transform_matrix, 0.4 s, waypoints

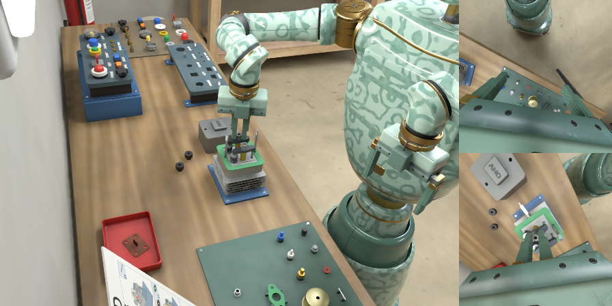R 446 -217 145, -1 -1 -100, -77 63 0, 13. L 339 138 198, 0 -1 -100, 0 100 -1, 110. Base. Camera 958 368 740, -49 -59 -65, -80 59 6
right matrix: -0.634 -0.773 -0.011 0.446 -0.773 0.634 -0.013 -0.217 0.018 0.000 -1.000 0.145; gripper: 0.013
left matrix: -1.000 -0.001 0.001 0.339 -0.001 1.000 -0.008 0.138 -0.001 -0.008 -1.000 0.198; gripper: 0.110
base: 0.000 0.000 0.000

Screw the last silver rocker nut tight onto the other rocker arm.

right matrix: -0.634 -0.773 -0.011 0.447 -0.773 0.634 -0.013 -0.217 0.017 0.000 -1.000 0.145; gripper: 0.024
left matrix: -1.000 -0.001 0.001 0.340 -0.001 1.000 -0.008 0.138 -0.001 -0.008 -1.000 0.198
